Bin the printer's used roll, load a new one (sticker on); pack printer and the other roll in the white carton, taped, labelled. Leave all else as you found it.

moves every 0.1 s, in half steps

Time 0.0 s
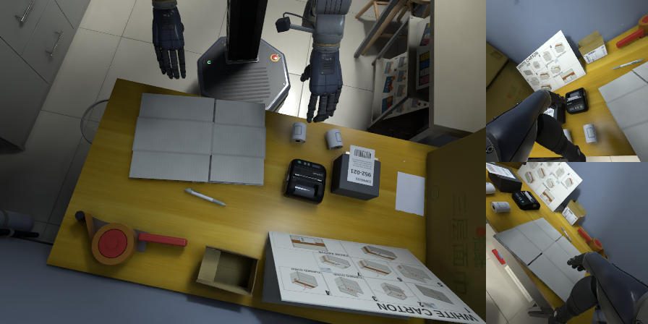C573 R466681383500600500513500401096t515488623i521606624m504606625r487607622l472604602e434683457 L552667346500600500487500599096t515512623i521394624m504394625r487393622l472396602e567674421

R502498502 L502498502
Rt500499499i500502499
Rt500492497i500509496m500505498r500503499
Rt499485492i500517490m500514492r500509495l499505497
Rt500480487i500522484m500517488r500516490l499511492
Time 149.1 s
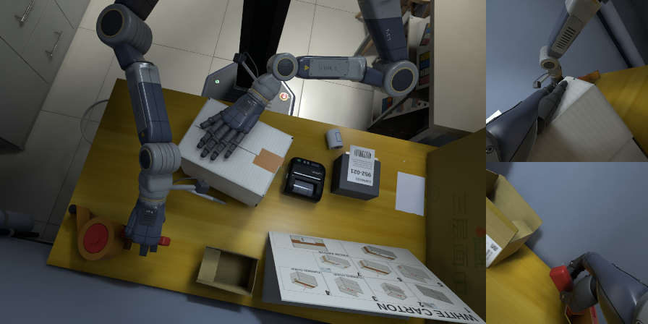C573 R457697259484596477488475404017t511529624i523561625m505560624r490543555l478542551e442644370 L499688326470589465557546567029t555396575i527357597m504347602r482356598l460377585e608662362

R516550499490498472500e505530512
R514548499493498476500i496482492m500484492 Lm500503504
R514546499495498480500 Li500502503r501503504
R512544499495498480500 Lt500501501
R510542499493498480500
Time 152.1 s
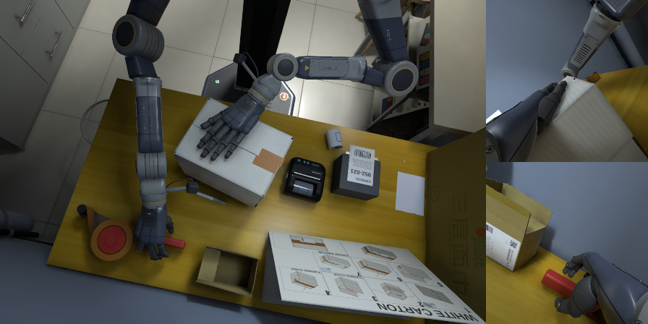C573 R462714258514594470483473405048t515515624i524578626m507578625r490541565l479539559e446652373 L499688326469589465557546568029t554396575i527357597m504347602r482355598l460377585e608662362

R500438502 Lt502501500m499504504r500503502
R500436502
R500436502e474476499 Li500501502r500501501
R502442502 Lr500502500
R500464502
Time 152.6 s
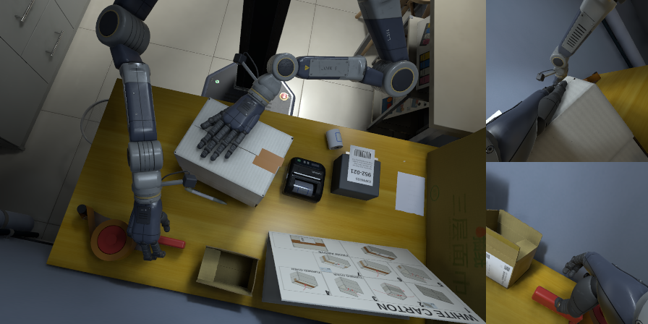C573 R462696258513594470482472406048t515515624i524578626m507578625r490540566l479539559e439648374 L499688326470588465557547567029t555396574i527357598m505347602r483355598l460377585e608663362

Lt501500500i499503503r499502500
Li500502501m498503504r499503502
Lt502501501i500503502r499503502
R502500500 Li500501501
Lt501501501m499503503r500502502
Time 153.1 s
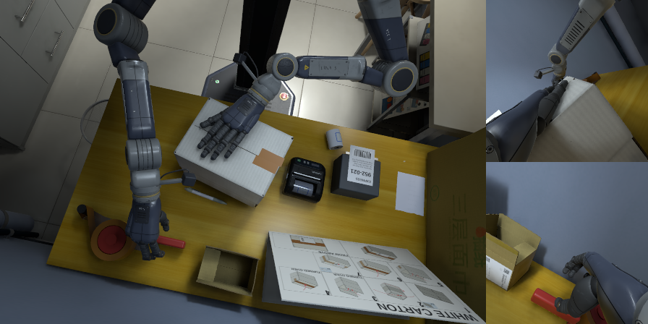C573 R462695258514594470482472405048t515515624i524578626m507578625r490540566l479539559e438647374 L499688326469589465557547568030t557396574i526357598m504347602r482357597l460377585e608663362

R494520502500502494500t500503500i500498499m500499500 Lt502501501i501501500m499504504
R482558505497508482500t500508499i499496499m500497500r500501498l500500498 Li501501500m499504503r501500501
R478580507497512478500t500501500i499500500m500499500r500500501l500499500 Li501501500m499503503r501502503
R482574505497510484500i500501500r500500501 Lt499500500i502501499r501501503
R490558503498506492500r500500501l500500501 Li501500498r501502503
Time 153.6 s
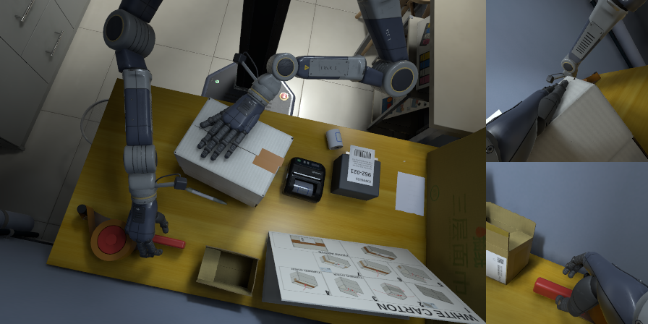C573 R459707259523592468474474407042t515519624i523576625m507577625r490540565l479539559e442654376 L499688326470589465557546568030t557397574i526357597m504347602r482356597l460377585e608663362

R496546502 Lt499500500i501499497r500502503
R498528502 Li501499497r500502503
R500512502 Lt500500501i501498495
Lt499500501i500498495
Lt500500501i500497493r500502502
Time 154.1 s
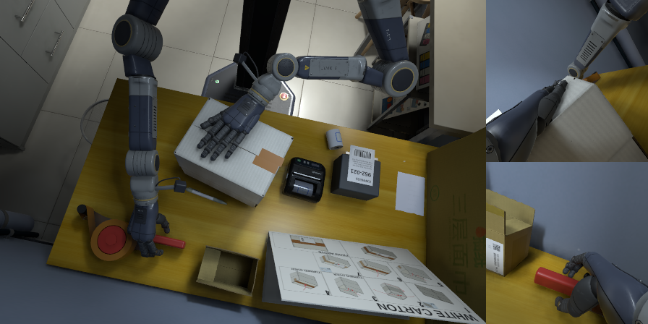C573 R458716259524591467471474408046t515516624i524577625m507577625r490540566l479539559e445655375 L499688326470589465557546568030t555396574i527356596m504346601r482355597l460377585e608663362

Rt500505500i500496500m500496500 Lt500501501i500497493r500502502
Lt501501501i500498496
Rt500505500i500496500m500496500 Lt499500501i500502503r501503503l500499500
Rt500504500i500496500m500496500 Lt497499501
Rt500504500i500496500m500496500 Lt500501501m500504505l500500501
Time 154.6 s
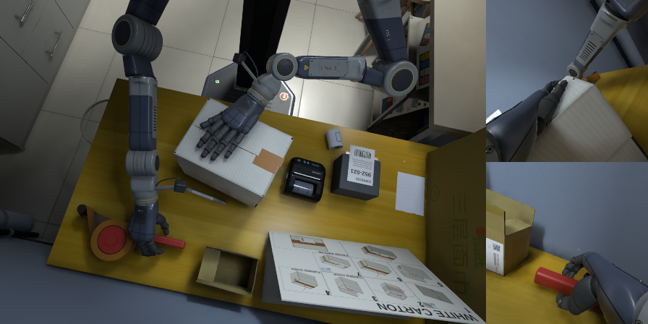C573 R458716259524591467471474408036t515522624i524572625m507573625r490540566l479539559e445655375 L499688326470589465557546568030t556396574i527355594m504346601r482355597l460376584e608662362

Rt500504500i500496500m500496500 Lt500501501i499502503
Rt500504500i500496500m500496500 Lr501503504l500500499
Rt500504500i500496500m500496500 Lm500504504
Rt500504500i500496500m500496500 Ll500500499
Rt500505500i500496500m500496500 Lt501501501m499504504l500500499
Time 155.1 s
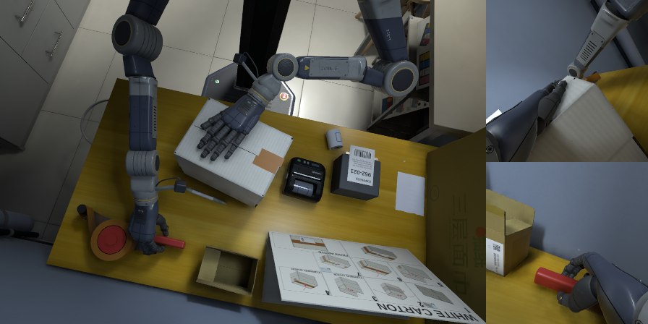C573 R458716259524591467472474408024t515527625i524566625m506566625r490540566l479539559e445655375 L499688326470589465557546568030t555396574i527356596m505346602r483355597l460377586e608662362

Rt500499500i500496501m500496501 Li500501502
Ri500496500m500496500
Rt500503499i499500500m499500500
Rt501516496i499495498m499495497r500500499l500500499
Rt503528491i498489496m499490495r500500497l501500497 Ll499499498
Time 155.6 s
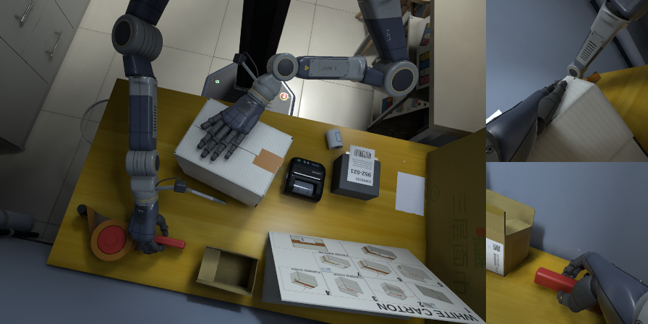C573 R458716259524591467472474408020t515528624i523563625m506563625r490540566l478539559e445655375 L499688325470589465557546568030t555396574i527356597m505347602r483355598l460378586e608662362

Rt504534486i498484493m500485492 Li499502502r499502502l499499497
Rt503532487i498483494r500500497 Lm498504504l499499497
Rm499484493r500500497l501500498 Li500501501l499499496
Ri497483494l500500498 Ll499498495
Rr500500497l500500498 Li500501501m498504505r500503503l499497494
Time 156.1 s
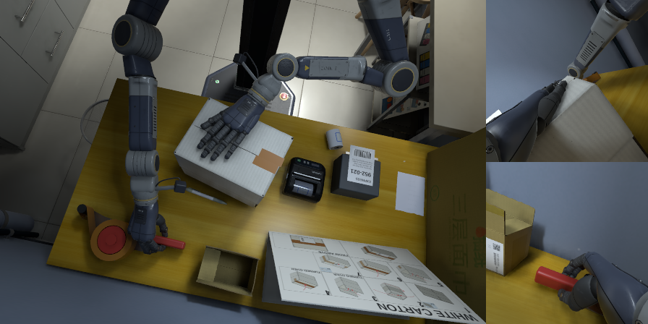C573 R458716259524591467471474408017t515531624i524563625m506563625r490540561l479539555e445655375 L499688326470589465557546568030t554396574i527356596m505347602r482355597l460377584e608662362

Rr500500497l500500498 Lt500501501l501500500
Ll501503505
Rr500501497l500501498 Lt500500501r499503503l501503505
Lt500500501
Lt500500501l500499500
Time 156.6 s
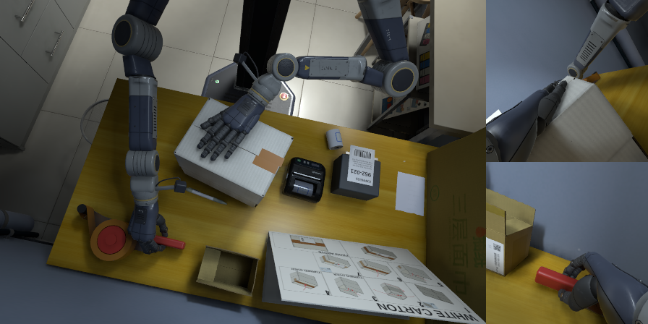C573 R458716259524591467472474408017t515531624i523563625m505563625r491541557l479540552e445655375 L499688326470589465557546568030t555396574i526356596m504346602r482355597l460378585e608662362

Lt501501501i500502502m499504504l500500501
Rr499501499l500501499 Lt502502501m500504504l501500500
Lt503502501r501503504l500500499
Lt502501501i501502502r501503504
Ll499499499
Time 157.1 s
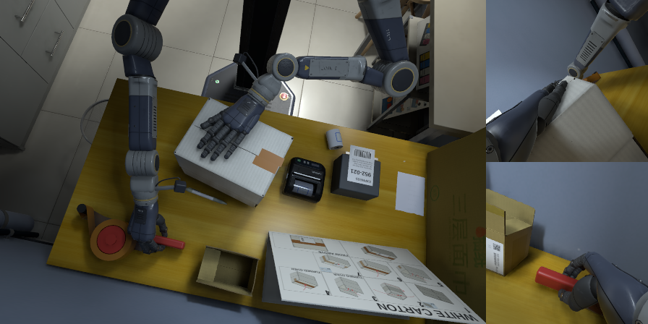C573 R458716259524591467472474408017t515531624i523563625m505563625r490542556l478541551e445655375 L499688326470589465557546568030t556396575i527357597m504347602r482355598l461378586e608662362

Rr500502499
Lt501501500r501503503l499499498
Li500502502m500504504l499498496
R504498502 Lt501501501l500498497
Lt501501501i499502503l500499499
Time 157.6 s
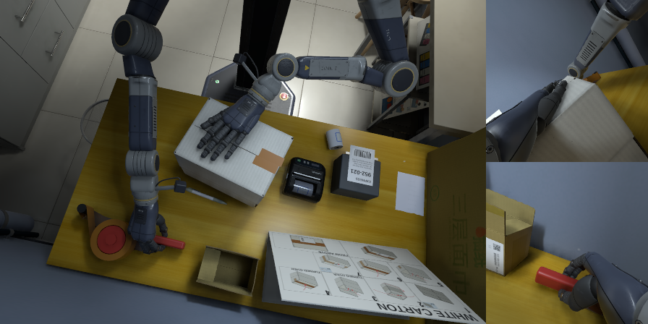C573 R458716259524591467472474408017t514531624i523563625m505563625r490543556l478541551e445655375 L499688325470589465557546568029t555396574i527357597m505347602r483355598l460377585e608662362

Li499502502m499504505
Li499502503l500499498
Li499502502l500498498
R500492502500500500500
R492462504506500504500 Lt500500501r499502503
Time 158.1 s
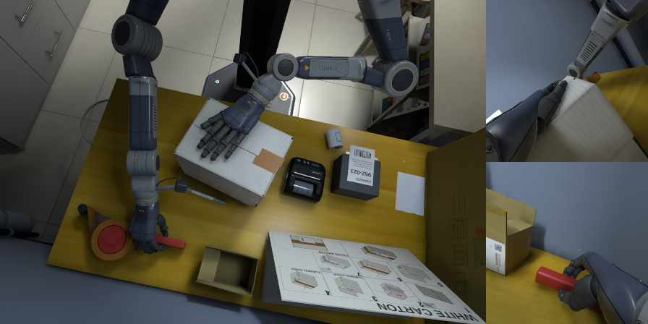C573 R458715259524591467472474408017t514531624i523563625m505563625r490543556l478541551e445655375 L499688326470589465557546568029t555396574i527357597m505347602r483355598l460376584e609663362

R482430507511498509500e462466498 Lm499504504l499500500
R474414507515498513500e460454494 Lt500501500l500501501
R476414507517498515500e471450488 Lm499504504r500504504l500502502
R478416507517498521500t501531487 Lt501501500
R478420507520498527500 Li499502503r500504504
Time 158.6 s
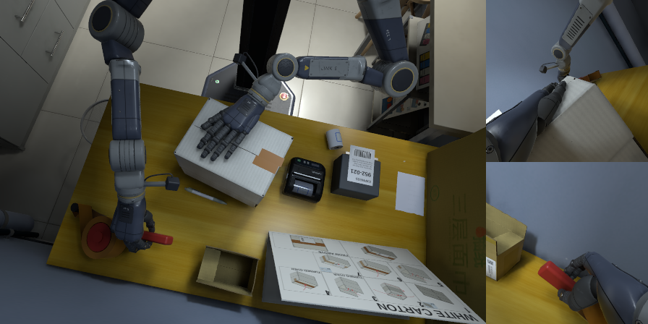C573 R452695261513597481476484404017t516531624i522563625m505563626r490543556l478541551e436644374 L499688325470589465557546568029t553396574i527357597m504347602r482355598l460377585e609663362

R474424507522498529500m500483491 Lt505502501r500502502
R476428507520500531500
R476432509520500533500 Li499502502
R472436510520500533500 Lt502501500i499501501
R472440510518502533500i499485494
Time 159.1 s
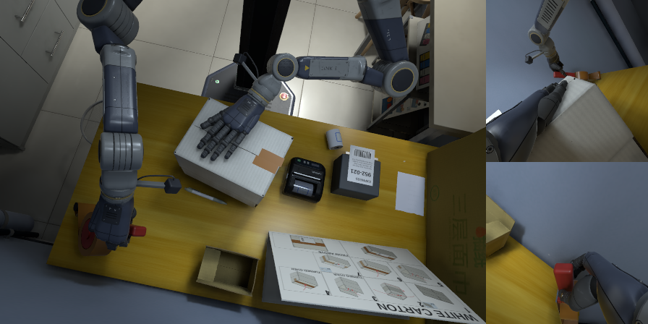C573 R444676264484599500479496402016t514531624i522561625m505564626r490543556l478541551e439629367 L499688326470589465557546568030t555396574i527356597m504347602r482355597l460377585e609663362

R473442512516502535500e527450476 Li499502502
R477446513512500537500e517456487 Lt502501501
R479448517508498536500i498487495m500482490 Lt501501501
R488446529499490520500
R496442540490478503500 Lt498500500r500503503
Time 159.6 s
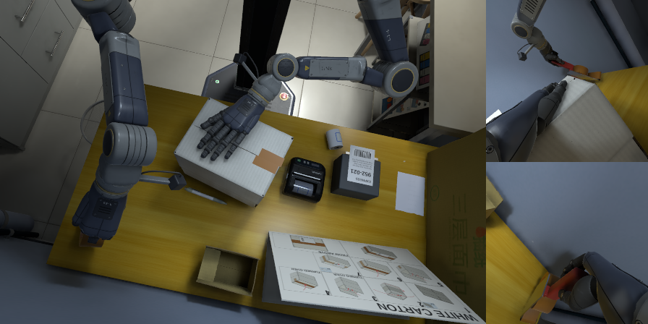C573 R437663268458590508480500402016t514531624i524561624m505563626r490543556l478541551e438619366 L499688326470589465557546568030t555396574i527356597m504347602r482355597l460377585e608663362

R509440550485472491500
R515440553485470487500
R519440553485468487500e431498564 Lt500500501
R521440553485468487500 Lt502501501
R519438553485468487500 Lt500500501
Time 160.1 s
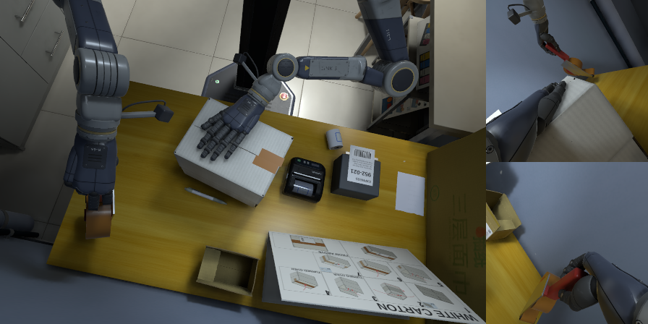C573 R441646282469593483509485402016t514531624i524561624m505563626r490544556l478541551e417619383 L499688326470589465557546568029t553395574i526356597m504347602r482355597l460377585e609662362

R519440553485468485500 Lt498500500m499504505r500503503
R519440553483468485500 Li500502503
R519440551483468485500
R517440551483468485500e475518551 Lt501500501m500504504r500503504
R517438551483468485500 Lm500503503
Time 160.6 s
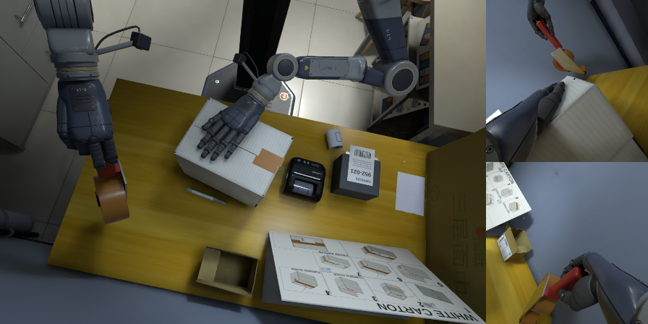C573 R446631296489592464535469411016t514531624i524561624m505563626r490544556l478541551e407624399 L499688326470589465557546568028t550395574i527356597m504346602r482355597l460377585e609662362

R517438551483468485500 Li500503503
R517440551483468485500 Lt498500500m500504504
R519440549483468483500 Lt499500500m500504505
R519438549483468483500 Lt500501500i501502502r501503503
R517438549483468485500e501522512
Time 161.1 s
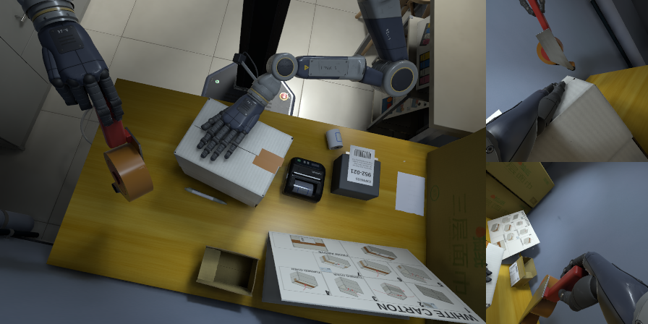C573 R451616309514586452553452430016t514531624i524561625m505563626r490544556l478541551e405631407 L499688326470589465557546568028t551395574i527356597m504346602r482355597l460377585e608662362

R515440549483468485500e502522508 Lt500501501m500503503r501503503
R515440549483468483500e504522504 Lt501500501
R517438549481468481500 Lt502501501
R519438549481468483500m500482489 Lt500500501m500504504
R523444545483468485500 Lt498500500
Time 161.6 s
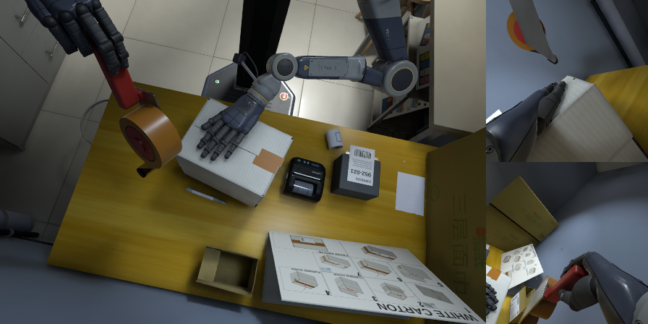C573 R456600323539575447563436456016t514531624i524562625m505563626r490544556l478541551e406636407 L499688326470589465557546568029t551395574i527356597m504346602r482355597l460377585e608663362

R538456532487474487500 Lt498499500i500503503
R555470519491482490500e509506481 Lr501503504
R576488504e509502479 Lm500504505
R592500491e511498473 Lt499500500
R599506487500498498500e512494469 Lt500501501r501503503
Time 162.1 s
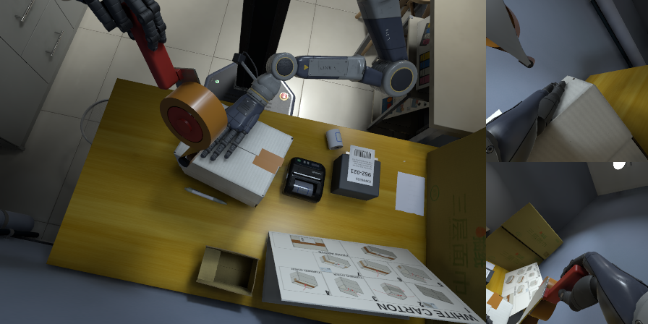C573 R473594326551570450565431468016t514531624i523562625m504563625r490543556l478541551e408636401 L499688326470589465557546568028t551394574i526357596m504346602r482355597l460377585e608663362

R599506485500498500500e514488465 Lr501502502
R597506487e516484463 Lt499500501m500504504r501503503
R598506489498500500500e516480461
R597508487500500500500e520476457
R599508487500500502500e527472450 Lt499500500
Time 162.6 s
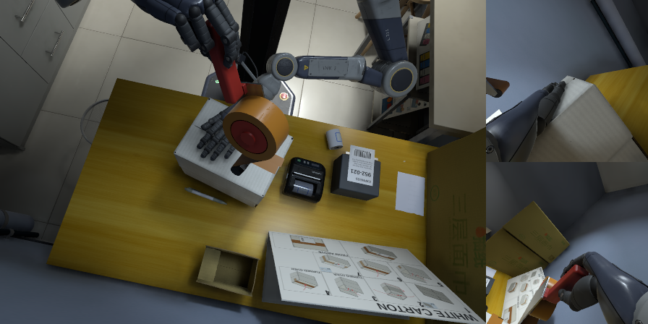C573 R500597323550572452567433468016t514531624i523562625m504563625r490543556l478541551e413629390 L499688326470589465557546568028t551395574i527357597m504346602r482355597l460377585e608663362

R599510487500500506500e529460450 Lt500501500
R597514487501502512500e531450450 Lm501505504
R597518487501504518500e543432446 Lt499500500
R597520487501504524500e553424445 Li499503504
R597522487502504528500e573422442 Lm500505506
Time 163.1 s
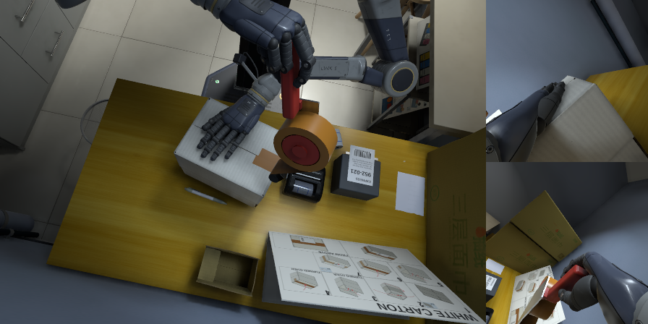C573 R527603319537581454576445465016t514531624i523562625m504563625r490543556l478541551e424612376 L499688326470589465557546568028t550395574i527357597m505347601r483355597l460377585e608663362

R597522485504506528500t502530487i498486495m501481489e583428445 Lt499499500m499504505
R597522485504506528500e595434451 Lm499505505r500503504
R593524485504506528500e602444458 Li499502503m500505506
R577528486504504528500e596458469 Lt499500501m500504505
R561534487505504526500 Lt500501501i500502502r500502502
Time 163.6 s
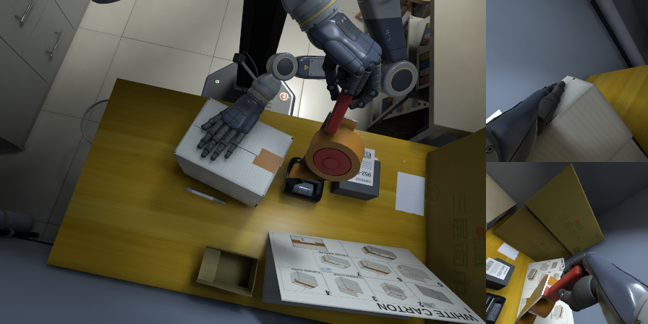C573 R552611315512590458586470459016t515531624i523562625m504563625r490543556l478541551e450596363 L499688326470589465557546568028t550394574i526356597m504347602r482355598l460377585e608663362

R541546484509502524500 Lt501501501r500503503
R527554484511500523500 Li500503503r500502502
R519558485511500523500 Lt502501501i500502502r501503503
R515554487511500519500
R508532494507500512500t500530488e528504496 Lt501501500
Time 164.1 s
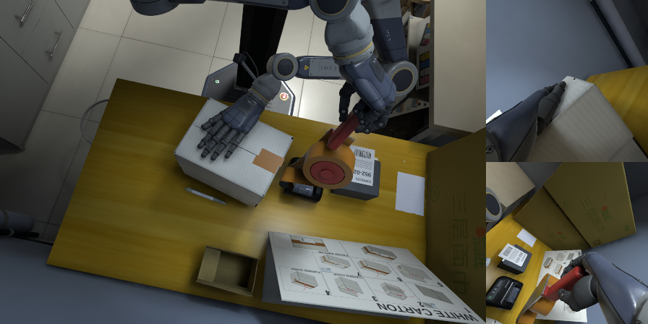C573 R560626312491595469590494457016t515531624i523562625m504563625r490543556l478541551e468597359 L499688326470588465557547568028t552395575i527357598m504347602r482355598l460377585e608663362

Re510496499 Lt499500500i500502501
R496496502 Li500502501
Lt499499500i500502500
Lt499499500r500503502
R498496500498500500500 Li500501499
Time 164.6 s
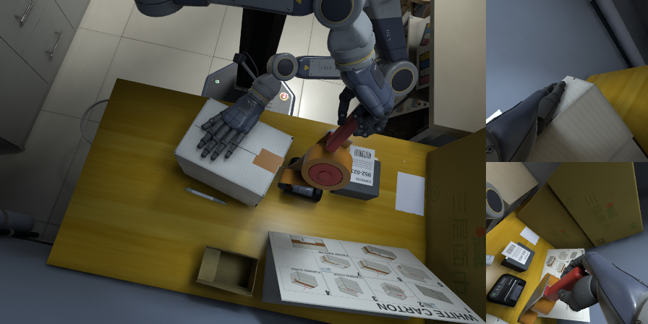C573 R560628311490595470590496457016t514531624i523561625m504563625r490543556l478541551e469597359 L499688326470589465557546568028t552395574i527357597m504347602r482355597l460377585e608663362

R481494491506500498500 Lt500501500i500503501
R449490475520500493500 Lr500502502
R422488462532498490500 Lt501501500i500502501r500501502
R416486461533498488500 Lt502501501i499501500
R434490472528500492500e492506498 Lt502501501i499500501
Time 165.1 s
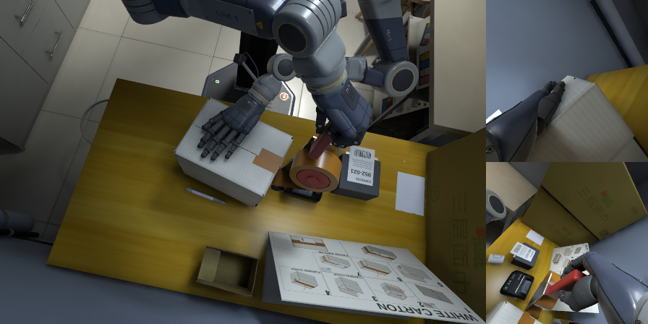C573 R547626305497599490590499457016t514529625i523560624m504561624r490543556l478541551e463601359 L499688326470589465557546568027t551395574i527358595m505346602r483355597l460377585e608662362

R467492488518500505500t501533486i498489496e516488501 Lt501500501i499501502r499504504
R490494501511500515500e532478502 Li499501503r499503504
R496494504507500518500 Lr499503504
R492496502507502518500t502535485i499491497m502484492 Li500502503
R490496503509502518500 Lt498500500i500503504
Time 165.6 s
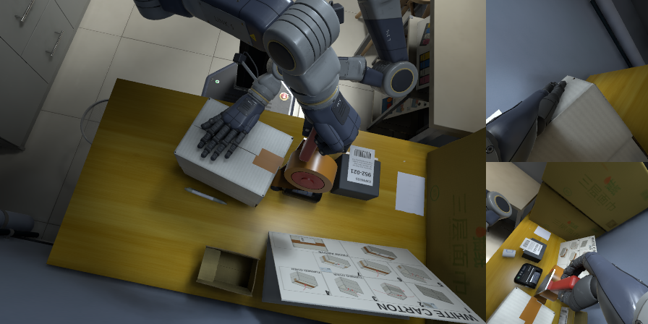C573 R542625303489599501590510458016t513528625i522559624m504561623r490543556l478541551e469597359 L499688326470589465557546568028t553395574i526357596m504346602r482355597l460377585e608663362

R490498503507500514500 Li500502503r500503503
R492498504505500510500t502533486i498488496m498484493 Lt499501500i500502503
Lt502501501i500502503
R492498504 Lt502501501
Li499502502
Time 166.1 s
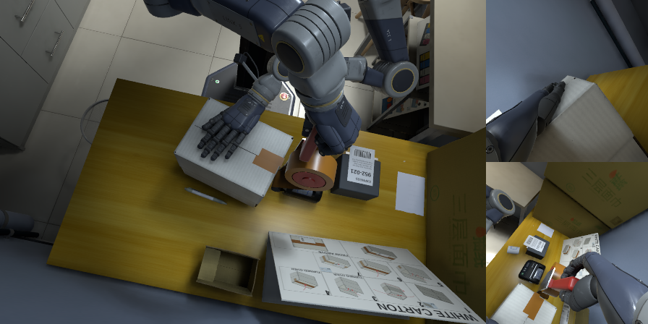C573 R541625303484599504589516458017t512531624i523561624m507564624r490543556l478541551e472596359 L499688326470589465557546568028t551395574i527357597m505346602r483355597l460377585e608662362

R494498498504502504500t505531487m498482492 Lt502501500
R495498490510504501500 Lt502501500m499505505
R497498486514504501500 Lt502501500i500502503
R497498486516504499500 Lt501501500
R494496492512502499500t506532486 Lt501500500
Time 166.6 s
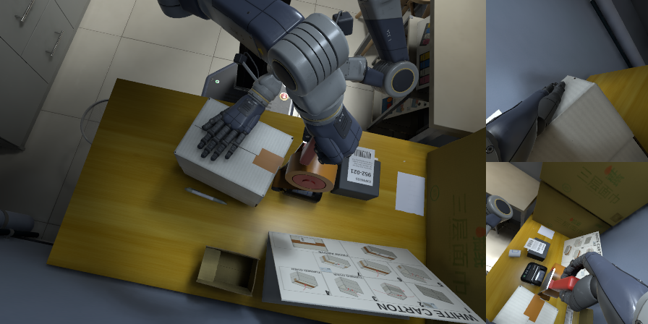C573 R542625301487598511589517458017t512530624i523561624m507564624r490543556l478541551e479596359 L499688325470589465557546568028t550395574i527356597m505347602r483355597l460377585e608662362

R488496503506502502500 Lm498504505
R482498509 Lt501500500i499501502
R481498511 Lr498503503
R484498509t507532486 Li500501501
R488500507 Li500502502m498504504
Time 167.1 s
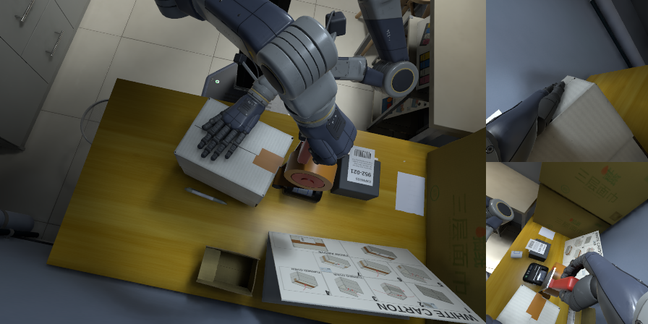C573 R539624301489598514589516458017t512531624i523562625m507564624r490543556l478541551e476597359 L499688326470589465557546568028t550394574i526356597m504346602r482355597l460377585e608663362

hold
hold
R494500508497500510500
R497500510489498513500
R497500512485496515500 Lt501501501
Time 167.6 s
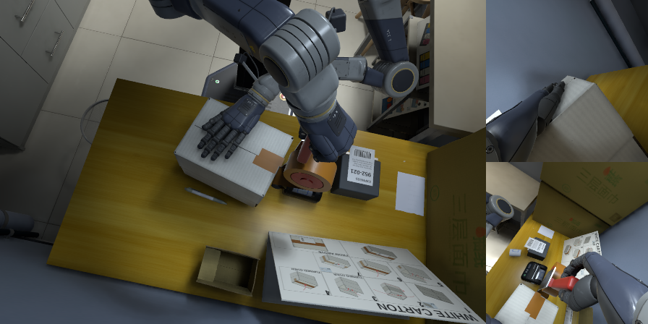C573 R539624301487599509589516458017t514531624i523562625m507564624r490543556l478541551e474597359 L499688326470589465558546568028t550394574i526356597m504346602r482355597l460377585e608662362

R495500510485496515500 Lm499505505
R497500510485498515500
R496500508485498513500t507532486i498486495e492486504 Lr499503504
R494500506491500511500e496488504 Lt501500500
hold
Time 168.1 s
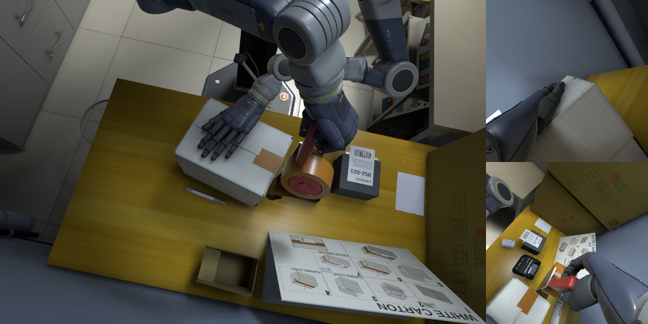C573 R540624303480598494589516458017t514531624i523562625m507563624r490543556l478541551e469595360 L499688326470589465558546568028t550394574i526356597m504347602r482355598l460377585e608662362

Lr499503503
R494500502 Lt501501500i501502502
R498500502t506530487i499488496m498484493
R518502497500500506500t505527489i499490497m498486494 Lt503502501
R540502494496500506500t505524491i499491498m499487495 Lt503501501i500502502
